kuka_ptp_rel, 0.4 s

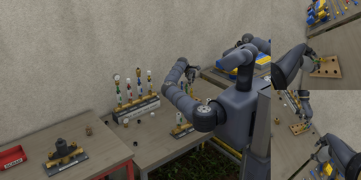R joints 93 81 -73 103 100 -72 -7, 500 -389 254, 0 1 -100, 87 49 0, 17, tips 15 25 125, 15 70 125, 7 43 74, -10 41 66, -22 39 60. L joints 87 -5 -83 52 90 -58 -10, 613 -172 150, -1 0 -100, -42 91 0, 13, tips 15 -27 124, 15 -67 126, 7 -43 74, -10 -40 66, -22 -39 60. Torso joints 596. Base. Camera -757 1034 1173, 75 -42 -50, -53 -85 -8

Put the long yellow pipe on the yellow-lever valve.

R: PTP_REL {A1 0.11, A2 -0.06, A3 0.07, A4 -0.15, A5 0.08, A6 -0.18, A7 -0.05}
R: GRIP(17.0)
L: PTP_REL {A1 -1.14, A2 -2.88, A3 -0.92, A4 -5.40, A5 0.96, A6 1.44, A7 -2.90}
L: GRIP(13.3)
SET_torso({t1 -1.3})
